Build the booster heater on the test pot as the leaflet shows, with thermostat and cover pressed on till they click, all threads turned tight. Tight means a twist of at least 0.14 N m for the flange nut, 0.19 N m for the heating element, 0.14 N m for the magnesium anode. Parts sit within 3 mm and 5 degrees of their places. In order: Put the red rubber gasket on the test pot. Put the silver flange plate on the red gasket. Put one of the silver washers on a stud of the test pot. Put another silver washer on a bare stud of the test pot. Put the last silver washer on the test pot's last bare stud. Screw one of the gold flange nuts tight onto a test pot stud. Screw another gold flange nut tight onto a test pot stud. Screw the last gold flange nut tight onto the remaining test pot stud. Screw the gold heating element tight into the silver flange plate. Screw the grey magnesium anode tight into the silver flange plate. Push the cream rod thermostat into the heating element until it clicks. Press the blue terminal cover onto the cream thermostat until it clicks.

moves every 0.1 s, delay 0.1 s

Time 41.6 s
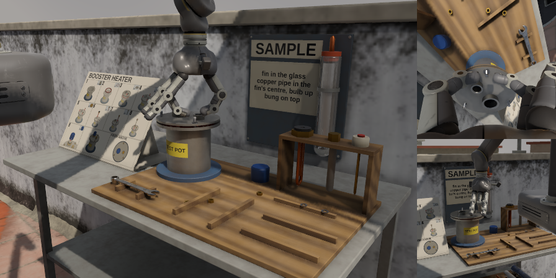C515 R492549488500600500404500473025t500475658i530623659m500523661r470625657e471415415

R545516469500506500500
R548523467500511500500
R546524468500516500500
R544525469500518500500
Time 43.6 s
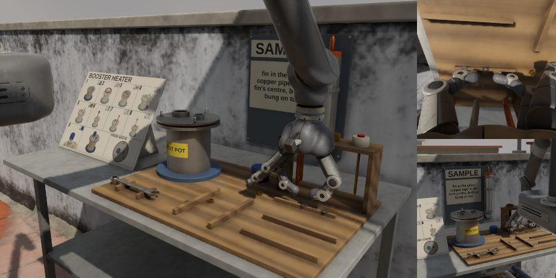C515 R553588446500600500423500563025t500475658i530623659m500523661r470625657e501446405

R500513500
R500511500
R499506500
hold
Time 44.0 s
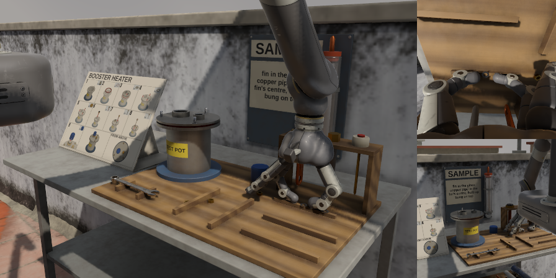C515 R553593446500600500422500563025t500475658i530623659m500523660r470625657e502449406

R500501500
hold
Rt500504500i500502498m500496500
Rm500495500
Rt500504500m500495500
Rt500504500m500495500
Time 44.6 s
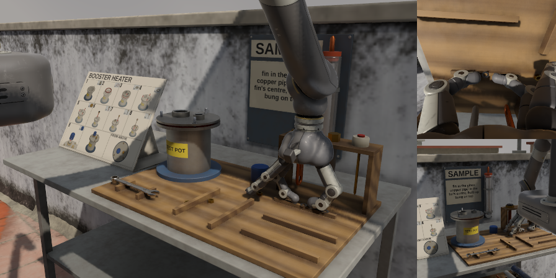C515 R553593446500600500422500563018t500478658i530622660m500520660r470625657e502449406

Rm500495500
Rt500503500m500495500
Rt500503500m500495500
Rt500504500m500495500
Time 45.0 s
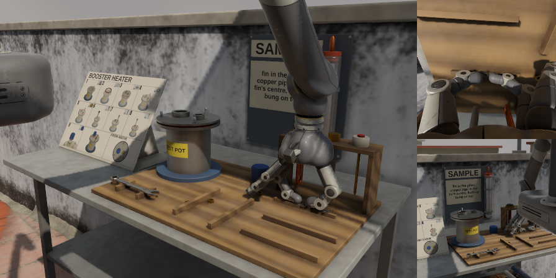C515 R553593446500600500422500563009t500481658i530622660m500514660r470625657e502449406

Rt500504500m500495500
Rt500500499m500498499r500499501
Rt500502498i500499500m500495497r500494505
Ri500495504r500493506
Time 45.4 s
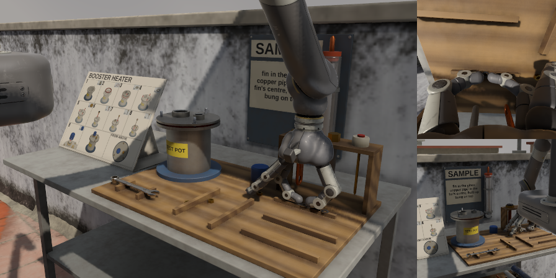C515 R553593446500600500422500563007t500482658i530622660m500512660r470624657e502449406

Rt500504498i500494505m500494497r500492506
Ri500496503r500492506
Ri500498502r500492506
Ri500498501r500492505
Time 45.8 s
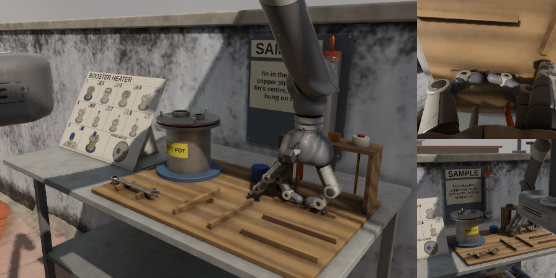C515 R553593446500600500422500563007t500482658i530613667m500512660r470614665e502449406

Ri500498501r500492505
R500499499r500492505
R498487498500501501500r500492504
R495471498500502500500
